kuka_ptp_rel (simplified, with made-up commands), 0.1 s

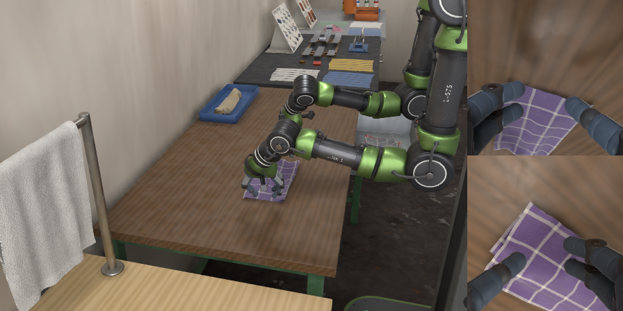R joints -20 -3 107 -34 -87 -116, 466 -137 912, -1 4 -100, -68 73 4, 34, tips 0 -26 145, 12 25 147, -12 25 147. L joints -3 -6 106 8 -62 -156, 490 131 900, -1 -40 -92, 97 23 -10, 37, tips 0 27 146, 12 -27 147, -12 -27 146. Torso joints 723. Base. Camera 224 1233 1585, 28 -85 -45, -96 -30 -3

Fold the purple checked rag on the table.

R: PTP_REL {A1 0.62, A2 -0.87, A3 0.61, A4 1.76, A5 2.49, A6 -3.30}
R: GRIP(34.7)
L: PTP_REL {A1 -1.91, A2 -0.39, A3 0.58, A4 -2.23, A5 -0.03, A6 0.78}
L: GRIP(31.3)
L: SET_thumb({thumb_x 0.0, thumb_y 5.1, thumb_z 1.9})
L: SET_index({index_x 0.0, index_y -2.2, index_z 0.9})
L: SET_middle({middle_x 0.0, middle_y -2.6, middle_z 0.9})
